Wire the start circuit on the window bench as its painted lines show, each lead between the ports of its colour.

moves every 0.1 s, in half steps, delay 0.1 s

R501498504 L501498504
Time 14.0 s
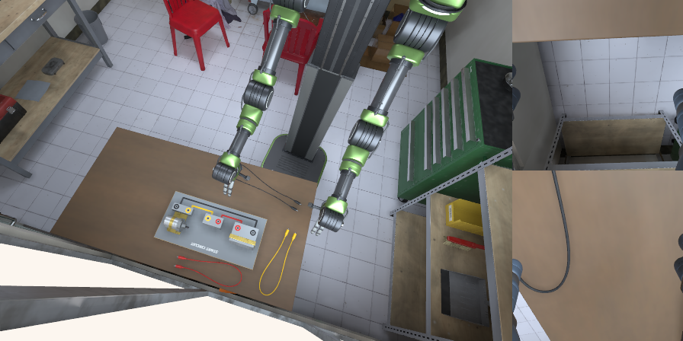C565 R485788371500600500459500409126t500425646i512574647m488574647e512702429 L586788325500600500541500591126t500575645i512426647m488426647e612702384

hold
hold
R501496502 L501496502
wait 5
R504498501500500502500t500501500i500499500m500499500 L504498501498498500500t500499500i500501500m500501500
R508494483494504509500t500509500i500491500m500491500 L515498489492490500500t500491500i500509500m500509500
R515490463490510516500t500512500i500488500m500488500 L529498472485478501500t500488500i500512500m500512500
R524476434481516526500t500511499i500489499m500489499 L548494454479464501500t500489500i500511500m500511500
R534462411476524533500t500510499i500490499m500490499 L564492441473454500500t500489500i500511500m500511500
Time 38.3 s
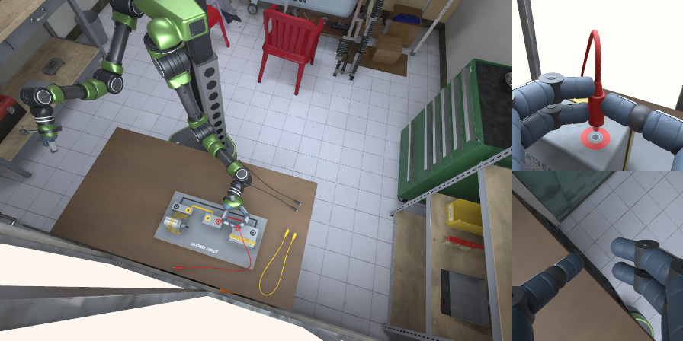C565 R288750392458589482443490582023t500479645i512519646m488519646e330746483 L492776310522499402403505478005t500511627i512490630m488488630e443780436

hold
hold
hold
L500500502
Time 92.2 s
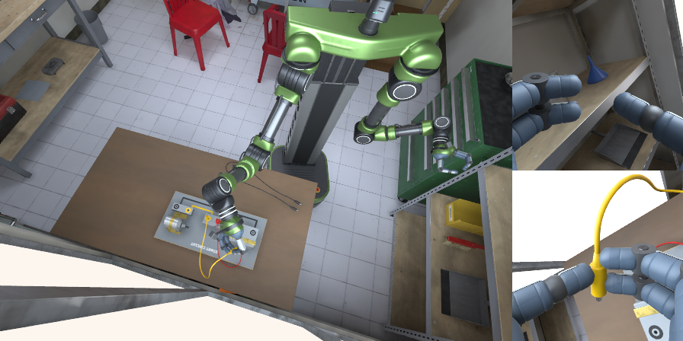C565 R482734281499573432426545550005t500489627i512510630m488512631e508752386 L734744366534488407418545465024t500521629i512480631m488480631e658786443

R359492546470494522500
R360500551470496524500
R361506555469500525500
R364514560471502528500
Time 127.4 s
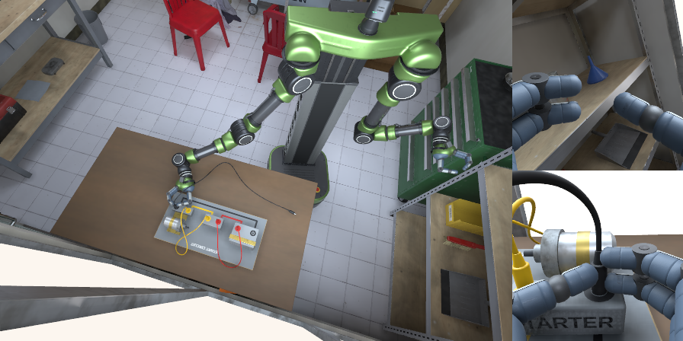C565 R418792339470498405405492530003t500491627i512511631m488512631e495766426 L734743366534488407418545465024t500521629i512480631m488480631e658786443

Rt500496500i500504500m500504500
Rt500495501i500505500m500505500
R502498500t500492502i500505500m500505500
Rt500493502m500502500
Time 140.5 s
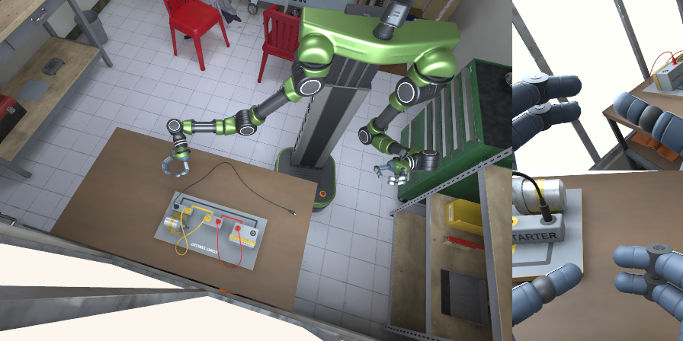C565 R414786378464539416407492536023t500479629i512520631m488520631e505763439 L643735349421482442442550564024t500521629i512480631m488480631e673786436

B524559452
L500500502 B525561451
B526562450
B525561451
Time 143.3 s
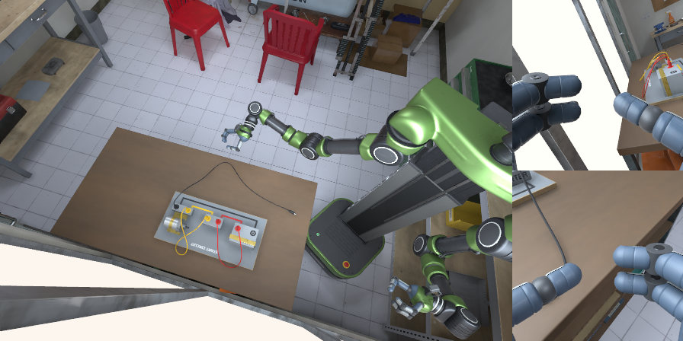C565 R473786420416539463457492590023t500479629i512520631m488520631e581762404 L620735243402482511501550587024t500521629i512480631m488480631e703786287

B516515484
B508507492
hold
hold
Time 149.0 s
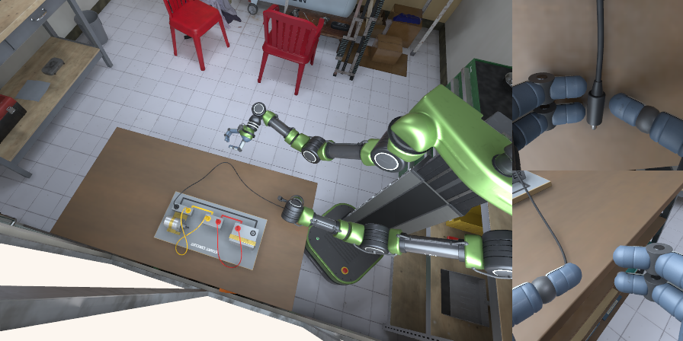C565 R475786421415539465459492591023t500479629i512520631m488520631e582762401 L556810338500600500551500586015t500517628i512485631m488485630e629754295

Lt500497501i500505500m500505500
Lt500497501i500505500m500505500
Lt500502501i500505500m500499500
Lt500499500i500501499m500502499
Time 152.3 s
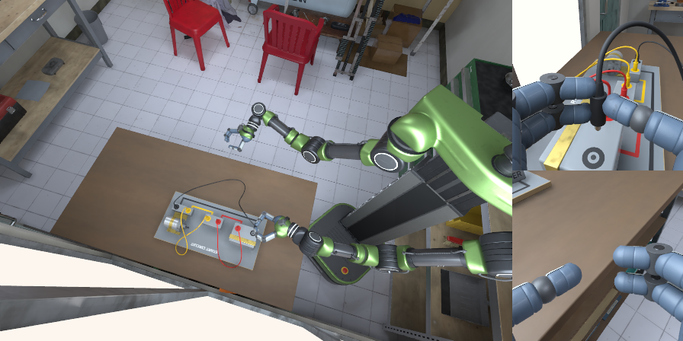C565 R475786420415539465459492591023t500479629i512520631m488520631e582762401 L507765307400506498498509600005t500512627i512491630m488490630e648772279

L500542498503494515500
hold
hold
hold
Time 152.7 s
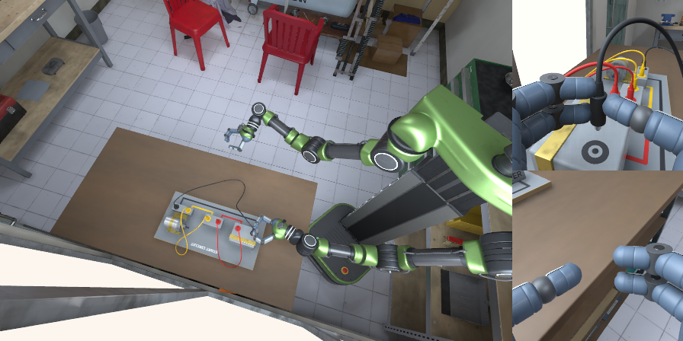C565 R475786420415539465459492591023t500479629i512520631m488520631e582762401 L506770307400499495495508600005t500512627i512491630m488490630e649773280

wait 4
L504496499
hold
hold
hold
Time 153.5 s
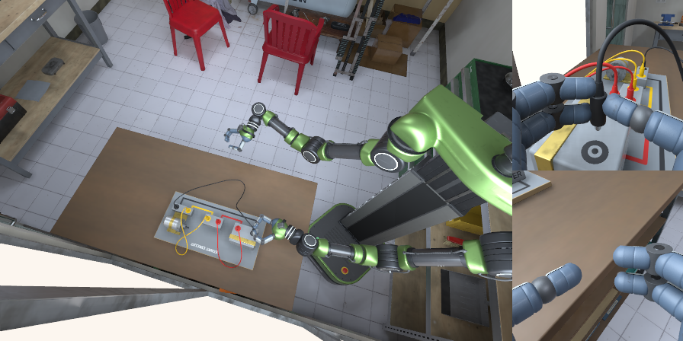C565 R475786420415539465459492591023t500479629i512520631m488520631e582762401 L507770307400499495495508600005t500512627i512491630m488490630e649773280

L500514498
L501530496500500498500
L501534494
L503526497
L502518499
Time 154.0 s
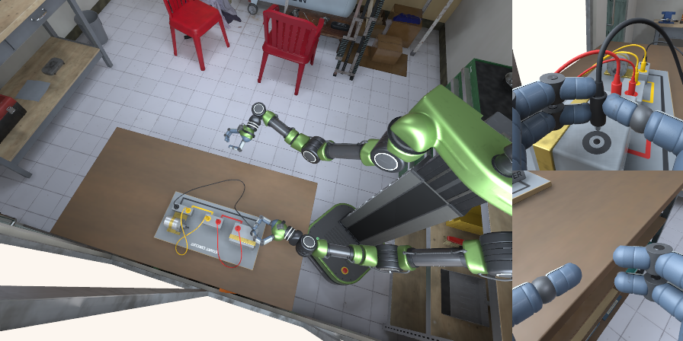C565 R475786420415539465459492591023t500479629i512520631m488520631e582762401 L506774306400500495495508600005t500512627i512491630m488490630e649773279

L504512501
hold
hold
hold
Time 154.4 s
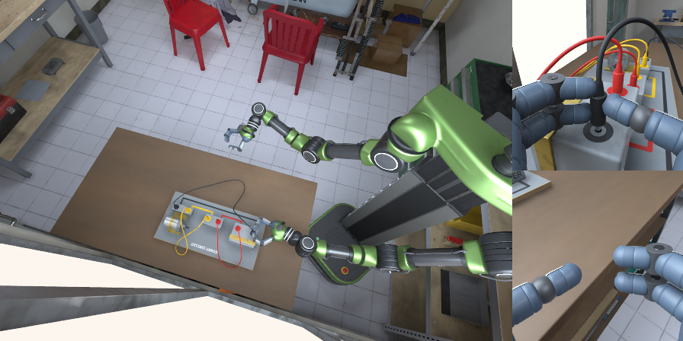C565 R475786420415539465459492591023t500479629i512520631m488520631e582762401 L506777306400500495495507600005t500512627i512491630m488490630e649773280

L502500499
hold
L502504500
L504506501
L504510501
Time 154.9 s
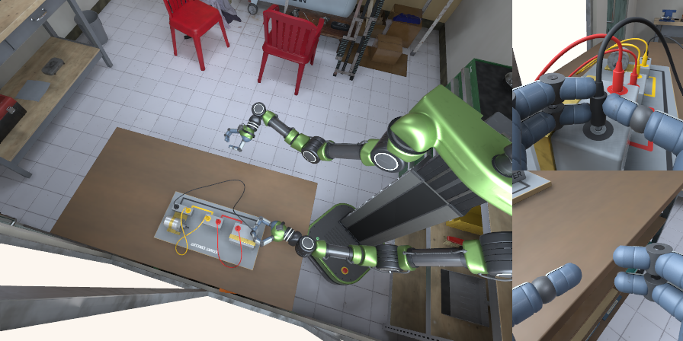C565 R475786420415539465459492591023t500479629i512520631m488520631e582762401 L506777306400500495495507600005t500512627i512491630m488490630e649773280

L504512499
L504514499
L504516499
L502518500
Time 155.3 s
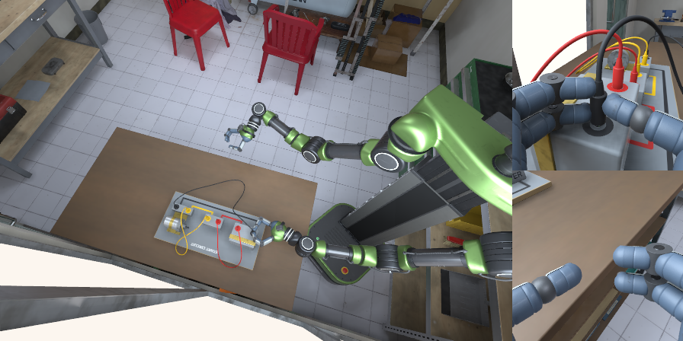C565 R475786420415539465459492591023t500479629i512520631m488520631e582762401 L506778306400500495495507600005t500512627i512491630m488490630e649772280

L502520500
hold
hold
L504512499
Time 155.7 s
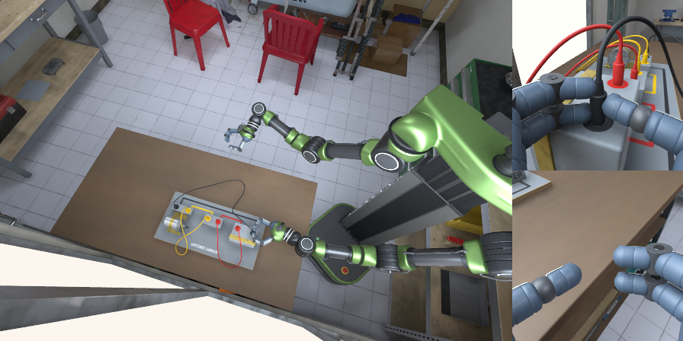C565 R475786420415539465459492591023t500479629i512520631m488520631e582762401 L506779306400500495495507600005t500512627i512491630m488489630e648772280

hold
hold
L506504499
L506498499
L506496499
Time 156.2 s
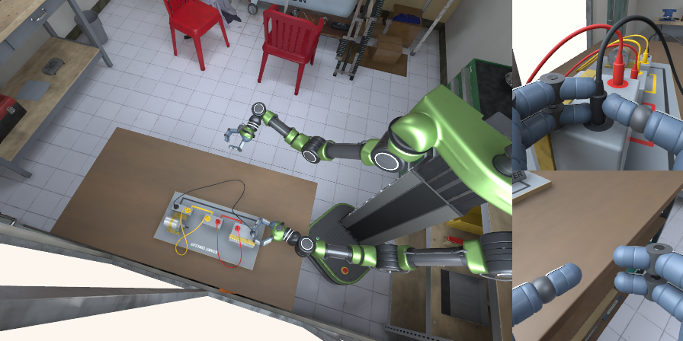C565 R475786420415539465459492591023t500479629i512520631m488520631e582762401 L506779306400500495495508600005t500512627i512491630m488490630e648772280

L506494501
hold
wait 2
L504496499t500492495i500508496m500509495
Lt500497499i500501498m500502498
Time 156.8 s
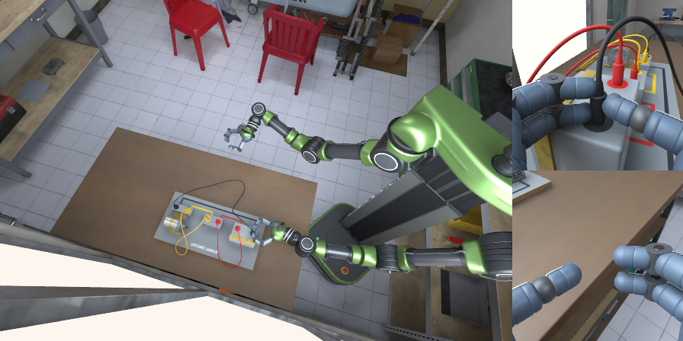C565 R475786420415539465459492591023t500479629i512520631m488520631e582763401 L506779306400500495495507600006t500512627i512490630m488489630e649773280

Lt500504502i500494500m500495500
Lt500507503i500492501m500493501
Lt500507502i500492501m500493500
Li500495501m500496500
Lt500501500i500498500
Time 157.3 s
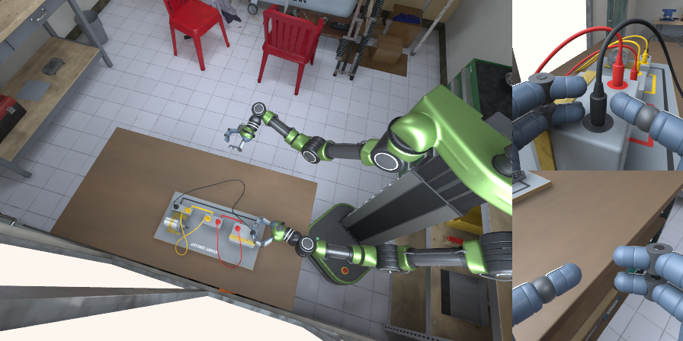C565 R475786420415539465459492591023t500479629i512520631m488520631e582762401 L506779306400500495495507600020t500520629i512482631m488482630e649773280

hold
L508496500
L520494501
L536490503
L557486503
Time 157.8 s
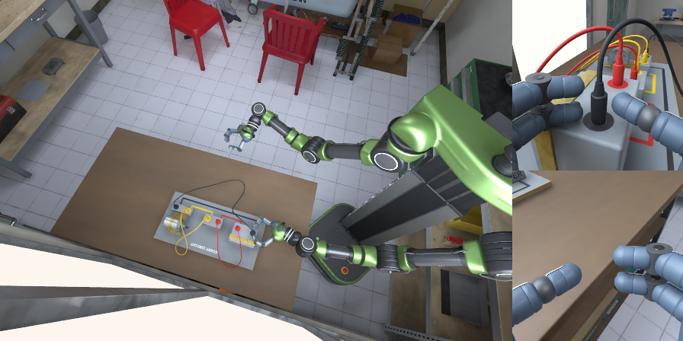C565 R475786420415539465459492591023t500479629i512520631m488520631e582762401 L508779306400501495495507600020t500519629i512482630m488482630e652774279

L569468502
L573438503
L568410510501502502500t500502500i500498500m500498500
L563394521500504500500
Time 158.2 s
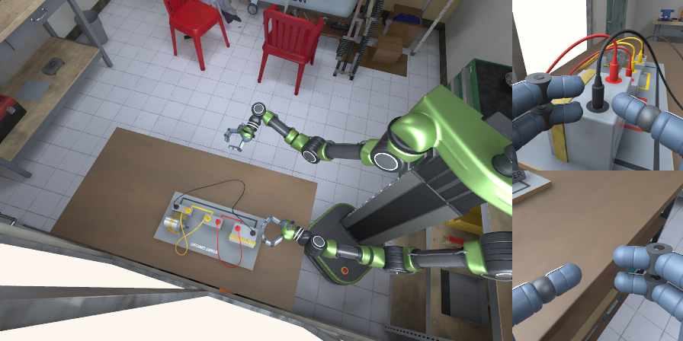C565 R475786420415539465459492591023t500479629i512520631m488520631e582762401 L520771307400501495495507600021t500519629i512482630m488482631e662779278

L565400538
L574414553500502498500
L577436556
L571448548500500498500
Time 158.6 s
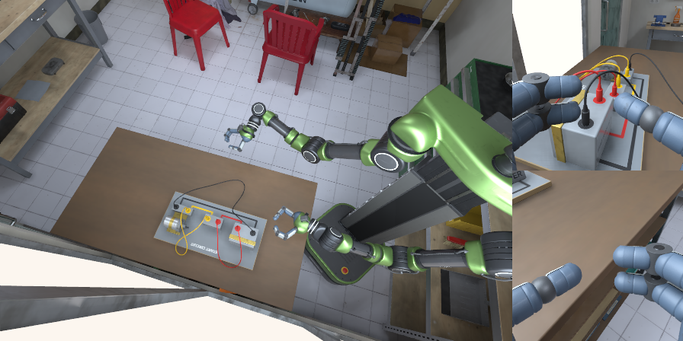C565 R475786420415539465459492591023t500479629i512520631m488520631e582762401 L531755314400502497497507600024t500521629i512480631m488480631e668781280

L552464531500500498500
hold
hold
hold
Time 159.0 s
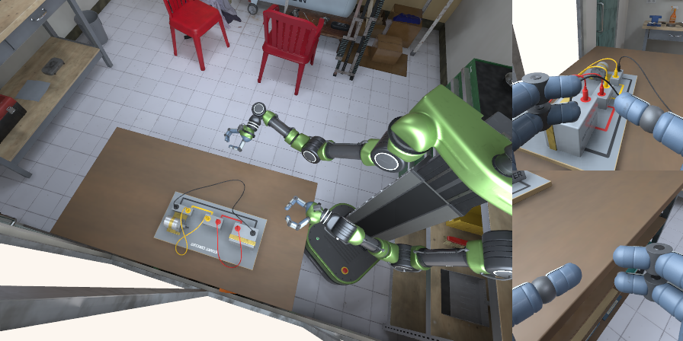C565 R475786420415539465459492591023t500479629i512520631m488520631e582762401 L540749320400503497497507600024t500521629i512480631m488480631e671782281

hold
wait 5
L504498501
hold
hold
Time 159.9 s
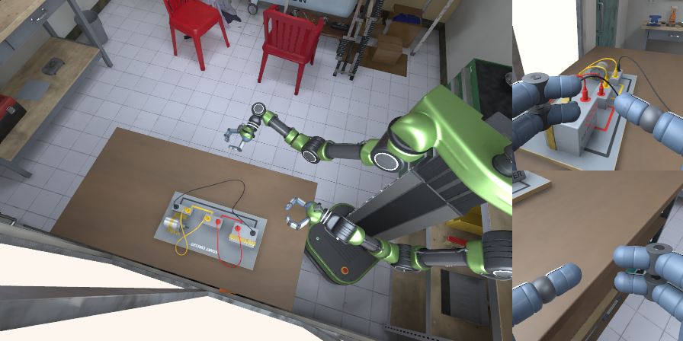C565 R475786420415539465459492591023t500479629i512520631m488520631e582762401 L539749320400503497498507600024t500521629i512480631m488480631e671782281

hold
hold
hold
hold
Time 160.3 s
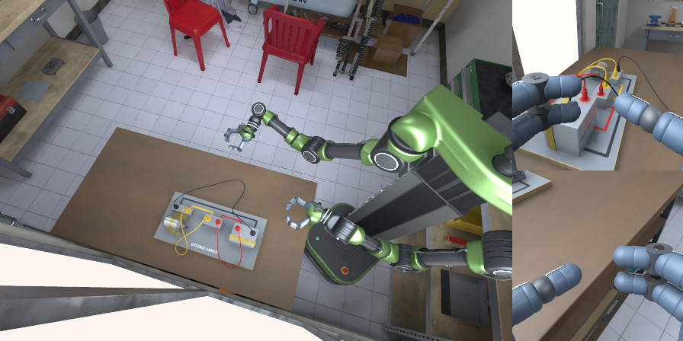C565 R475786420415539465459492591023t500479629i512520631m488520631e582762401 L540749320400503497498507600024t500521629i512480631m488480631e671782281

hold
hold
hold
hold
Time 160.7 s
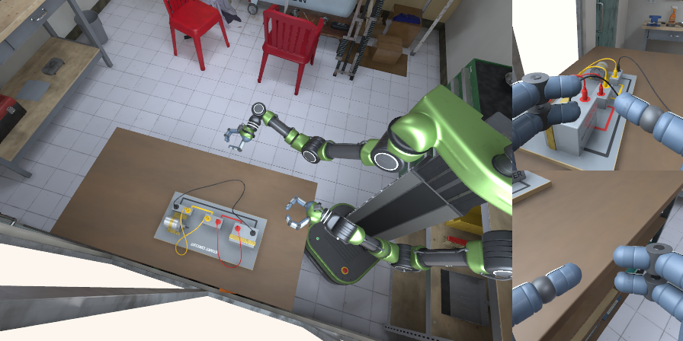C565 R475786420415539465459492591023t500479629i512520631m488520631e582762401 L540749320400503497498507600024t500521629i512480631m488480631e671782281

done
